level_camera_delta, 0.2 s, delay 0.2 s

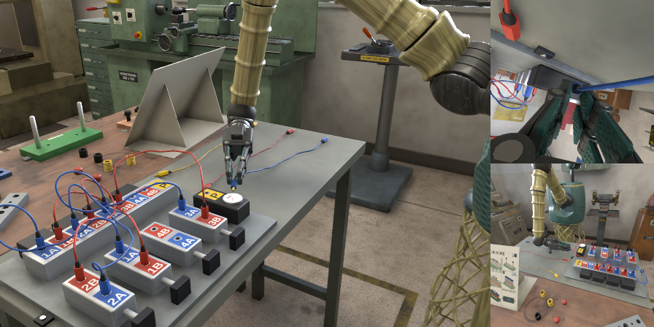R -33 483 981, -8 41 -91, 100 0 -8, 14. Camera 548, 0 42 91, 100 1 0

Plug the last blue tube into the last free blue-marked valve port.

R491459489534489499486
